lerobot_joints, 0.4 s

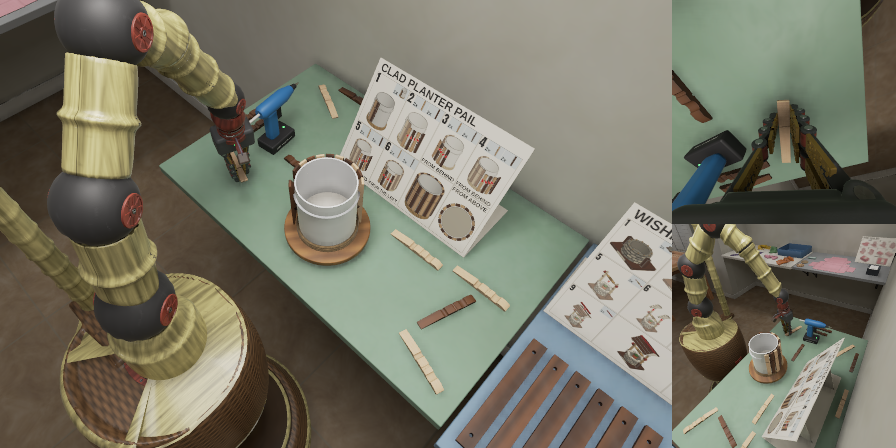R joints -31 12 21 116 14 24 -52, 439 276 28, 5 15 -99, -94 34 0, 19. Torso joints 124. Base. Camera 23 -472 1001, 40 38 -83, 69 -72 0
{"j1.pos": -30.8, "j2.pos": 12.1, "j3.pos": 21.4, "j4.pos": 115.5, "j5.pos": 13.9, "j6.pos": 24.3, "j7.pos": -51.9, "grip.pos": 14, "t1.pos": 124.3, "forward.pos": 0.0, "left.pos": 0.0, "turn_left.pos": 0.0}

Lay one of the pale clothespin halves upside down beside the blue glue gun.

{"j1.pos": -31.2, "j2.pos": 12.9, "j3.pos": 20.9, "j4.pos": 115.0, "j5.pos": 11.6, "j6.pos": 25.4, "j7.pos": -49.3, "grip.pos": 24, "t1.pos": 124.3, "forward.pos": 0.0, "left.pos": 0.0, "turn_left.pos": 0.0}
